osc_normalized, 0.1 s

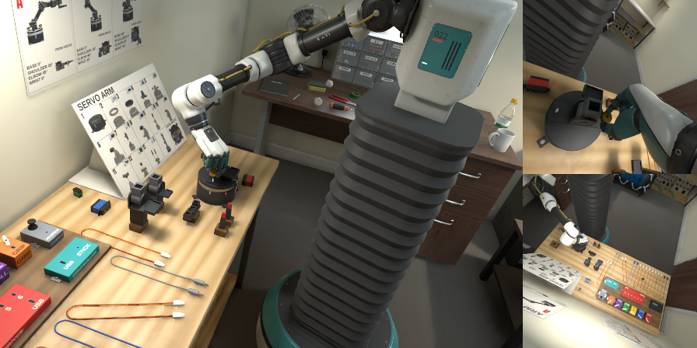R 299 -449 115, 0 0 -100, 5 100 0, 9, tips 16 30 125, 16 63 126, 7 45 62, -10 43 55, -22 42 51. Base. Camera 1099 76 758, -76 -35 -55, -51 84 17

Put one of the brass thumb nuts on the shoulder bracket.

[-0.003, -0.002, -0.013, 0.000, 0.000, 0.000, 1.00, 0.000, 0.000, 0.000, 0.000, 0.000, 0.000, 0.000, 0.000, 0.000, 0.000, 0.000, 0.000, 0.000, 0.000, 0.000, 0.000, 0.000, 0.000]
